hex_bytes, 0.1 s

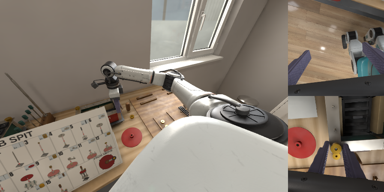R -161 434 431, 0 100 0, -26 0 96, 33. L -312 196 -197, 0 100 0, 61 0 79, 128. Base. Head -52 38. Camera 561, 0 61 79, 100 0 0

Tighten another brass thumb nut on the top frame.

80080080080080052FBDA800800800800800800000800800800800800
